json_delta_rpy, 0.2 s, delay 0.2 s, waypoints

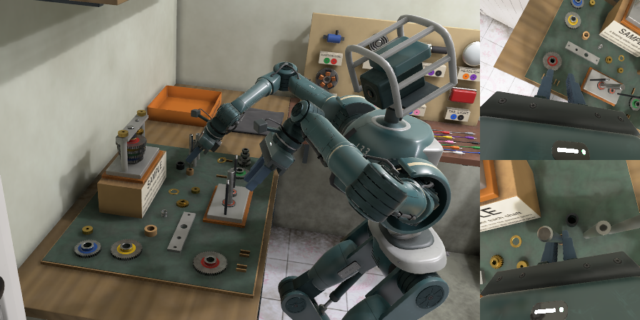R 538 -328 75, 54 -16 -82, -27 -96 1, 11. L 414 123 248, 56 -1 -83, -2 -100 0, 26. Base. Camera 609 1103 825, -15 -87 -46, -99 13 8

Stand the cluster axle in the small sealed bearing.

{"right": {"position": {"x": -23.8, "y": 34.4, "z": 80.8}, "rotation": {"roll": 0.1, "pitch": 0.1, "yaw": 0.1}, "grip": 0.00}, "left": {"position": {"x": 4.9, "y": 17.3, "z": -28.9}, "rotation": {"roll": 0.6, "pitch": -0.1, "yaw": 1.1}}, "base": {"forward": 0.0, "left": -0.1, "turn_left": 0.0}}
